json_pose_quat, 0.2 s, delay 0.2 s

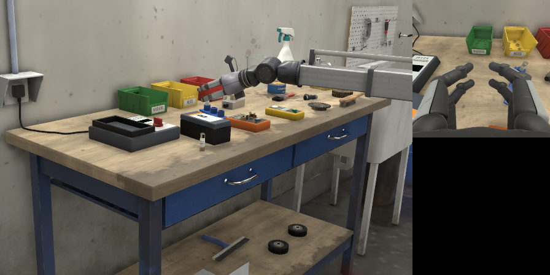R 273 -1020 105, 13 -90 -42, -99 -14 0, 27, tips 18 -21 147, 18 22 147, -18 22 146, -18 -22 147. Camera 1576 50 453, -74 -61 -29, -64 77 3
{"arm": {"position": [0.273, -1.020, 0.105], "rotation": [0.354, 0.635, -0.552, 0.408], "gripper": 0.027, "thumb": [0.018, -0.021, 0.147], "index": [0.018, 0.022, 0.147], "middle": [-0.018, 0.022, 0.146], "ring": [-0.018, -0.022, 0.147]}}

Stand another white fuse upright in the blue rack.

{"arm": {"position": [0.353, -0.958, 0.105], "rotation": [0.345, 0.648, -0.537, 0.415], "index": [0.018, 0.021, 0.147], "middle": [-0.018, 0.023, 0.147]}}
